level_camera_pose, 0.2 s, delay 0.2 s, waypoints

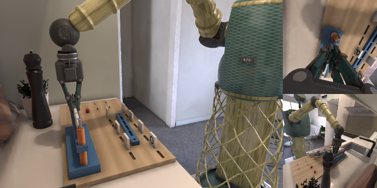R -229 230 618, 2 100 0, 92 -2 39, 7. Base. Camera 381, 0 30 95, 100 0 0
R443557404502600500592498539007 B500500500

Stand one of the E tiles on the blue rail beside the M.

R443559404500600500592500539000
